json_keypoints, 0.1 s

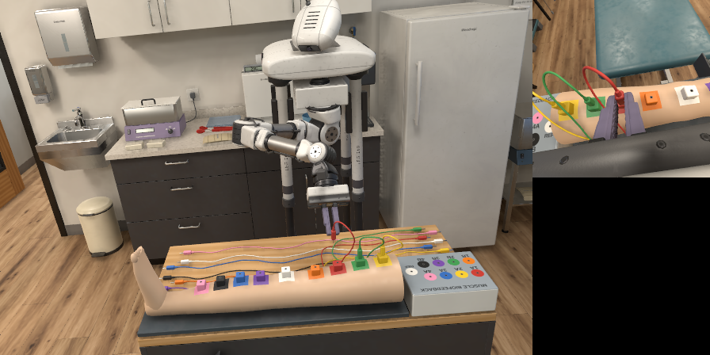R 877 -54 1084, 73 2 -68, 4 -100 2, 11. Base. Camera 1872 -174 1712, -91 -4 -42, 0 100 -9
{"arm": {"points": [789.8, -56.0, 1166.3, 876.6, -38.8, 1083.8, 877.9, -69.5, 1084.5]}, "base": [0.0, 0.0, 0.000]}

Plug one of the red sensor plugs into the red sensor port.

{"arm": {"points": [808.6, -54.8, 1141.1, 898.8, -43.6, 1062.1, 898.9, -63.6, 1062.0]}}
